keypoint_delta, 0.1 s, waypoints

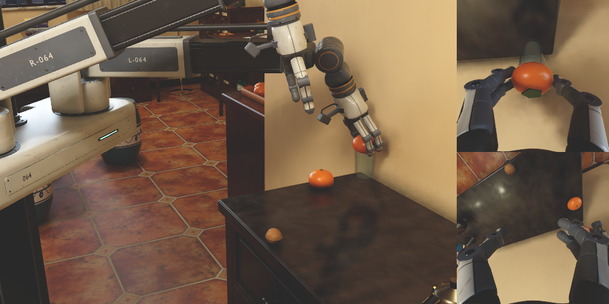R 138 256 1024, 25 97 0, -2 0 100, 81, tips 0 -50 145, 12 48 147, -12 49 147. L 319 428 1259, 42 90 14, -27 -3 96, 55, tips 0 37 146, 12 -34 146, -12 -36 146. Camera 522, -1 33 94, 100 2 0

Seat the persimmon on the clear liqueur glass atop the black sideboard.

R500500498500502499500499508t500500500i500500500m500501500 L500499500498501506501501495t500503500i500497500m500497500
